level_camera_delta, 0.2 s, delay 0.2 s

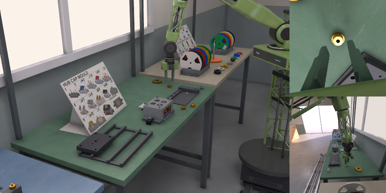R 159 742 2146, 0 100 0, 96 0 27, 37. Base. Camera 788, -1 37 93, 100 2 0

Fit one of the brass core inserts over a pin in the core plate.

R501504500500500500500 B500500500
